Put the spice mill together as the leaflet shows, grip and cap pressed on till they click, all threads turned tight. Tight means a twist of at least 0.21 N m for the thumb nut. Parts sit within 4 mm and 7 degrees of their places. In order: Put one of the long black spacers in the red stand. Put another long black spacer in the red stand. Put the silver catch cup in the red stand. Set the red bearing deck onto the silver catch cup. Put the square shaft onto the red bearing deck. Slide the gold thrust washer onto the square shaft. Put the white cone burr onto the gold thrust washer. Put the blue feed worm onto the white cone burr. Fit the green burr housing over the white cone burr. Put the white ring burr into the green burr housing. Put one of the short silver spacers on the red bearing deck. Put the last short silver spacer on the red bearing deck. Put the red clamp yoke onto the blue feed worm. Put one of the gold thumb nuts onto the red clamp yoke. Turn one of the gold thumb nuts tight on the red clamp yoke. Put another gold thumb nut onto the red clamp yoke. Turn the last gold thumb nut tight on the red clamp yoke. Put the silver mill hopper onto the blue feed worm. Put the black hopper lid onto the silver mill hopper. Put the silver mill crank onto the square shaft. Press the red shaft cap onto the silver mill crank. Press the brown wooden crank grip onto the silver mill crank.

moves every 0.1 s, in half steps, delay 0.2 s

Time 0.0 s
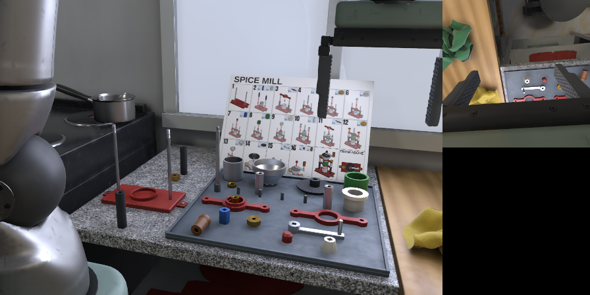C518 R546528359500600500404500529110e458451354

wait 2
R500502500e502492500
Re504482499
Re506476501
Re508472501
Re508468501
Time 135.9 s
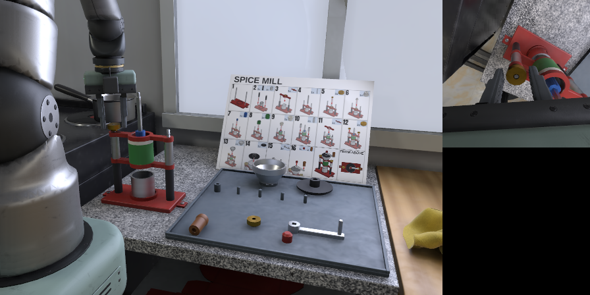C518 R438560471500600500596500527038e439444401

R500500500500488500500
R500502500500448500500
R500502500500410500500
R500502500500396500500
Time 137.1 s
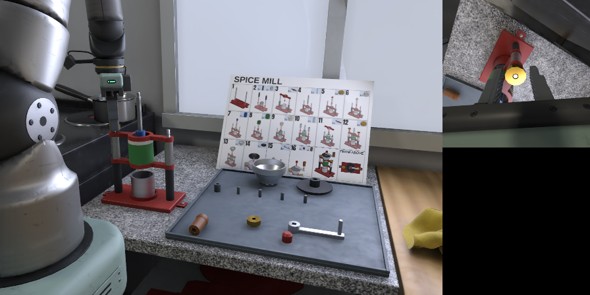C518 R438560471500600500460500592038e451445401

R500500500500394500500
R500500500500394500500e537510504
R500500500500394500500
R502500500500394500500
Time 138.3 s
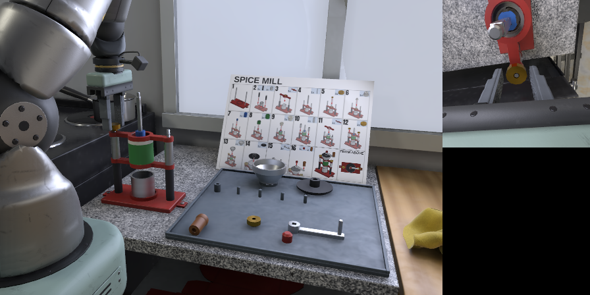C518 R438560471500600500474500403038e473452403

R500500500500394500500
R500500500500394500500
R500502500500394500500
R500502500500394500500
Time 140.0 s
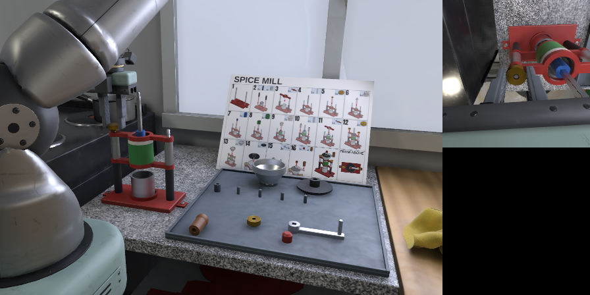C518 R438560471500600500597500476028e492467407

R498500500500604500500e465466493
R498500500500606500500
R498502500500606500500
R498502500500606500500
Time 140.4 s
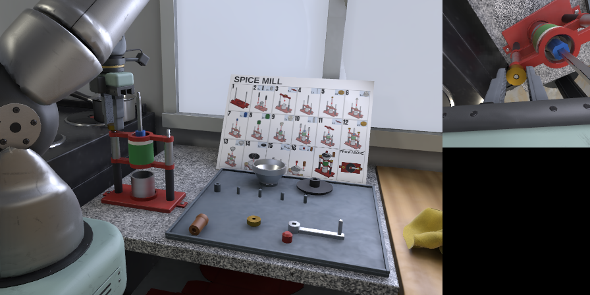C518 R439560471500600500569500427028e486461405

R498502500498606500500
R498502500498606500500e463480496
R498502500500608500500
R496502503500608500500
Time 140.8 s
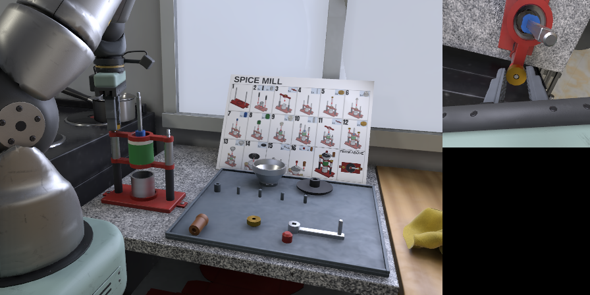C518 R439560471500600500494500400028e476454404

R496502503498606500500
R498502502500606502500
R498502502500606502500e469488499
R498502502500606500500
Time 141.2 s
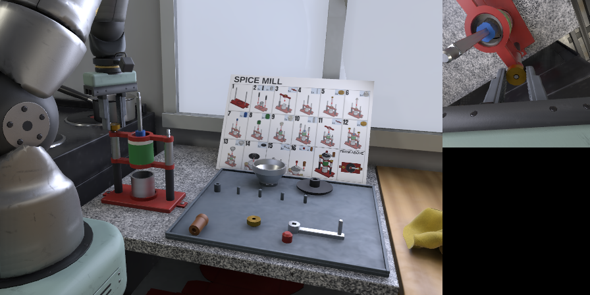C518 R439560470500600500422500437028e467450403

R498502502500606500500
R498502502500606500500
R498502502500606500500
R498502502500606502500e476496502
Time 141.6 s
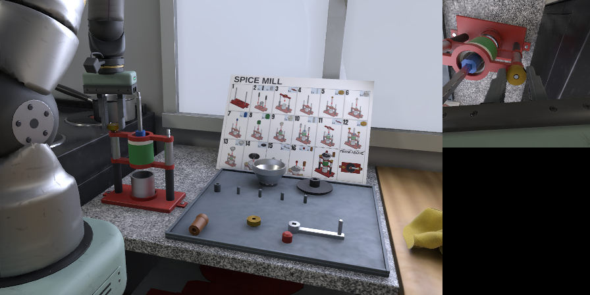C518 R438560470500600500403500524028e457446402

R500502502500606502500
R500502502500606500500
R500502502500606500500
R500502502500606500500
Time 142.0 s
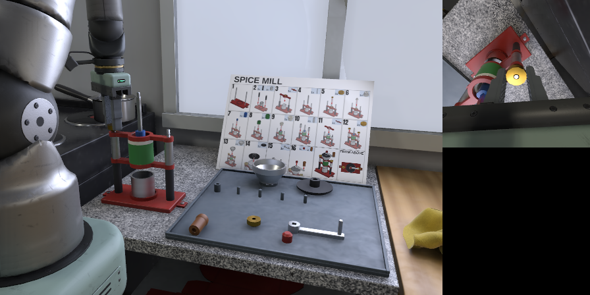C518 R438560470500600500443500582028e453445401

R500502502500606500500
R500504500500606500500e480500501
R500504500500606500500
R500504500500606500500
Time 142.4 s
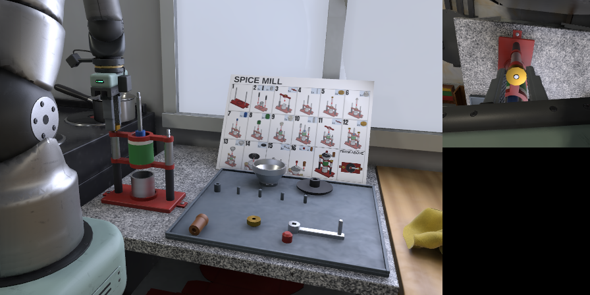C518 R438560471500600500521500598028e446444401

R500504500500606500500
R500504500500596500500
R500504500500556500500
R500502500500518500500
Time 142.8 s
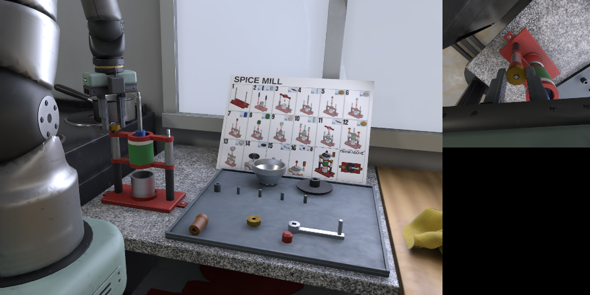C518 R438560471500600500586500551028e441444401

hold
hold
R500502500500498500510
hold
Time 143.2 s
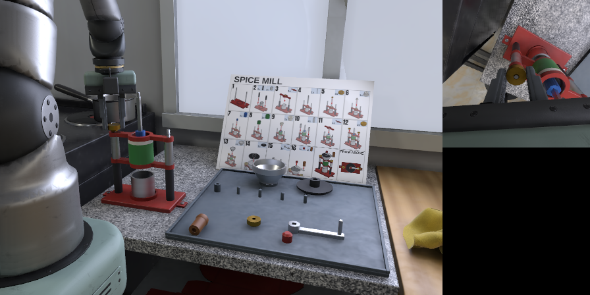C518 R438560471500600500596500527028e439444401

hold
hold
R500500498500490500500
R500500500500450500500
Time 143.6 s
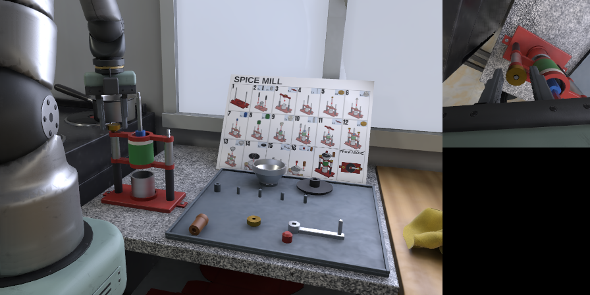C518 R438560471500600500596500528038e439444401

R500500500500412500500
R500500500500396500500
R500500500500394500500e533502503
R500500500500394500500
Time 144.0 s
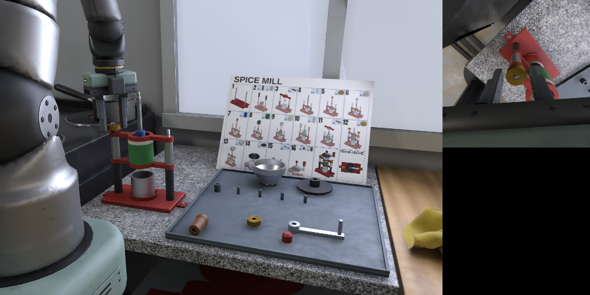C518 R438561471500600500573500568038e441444401

R500500500500394500500
R498500500500394500500
R500500500500394500500
R502502500500394500500
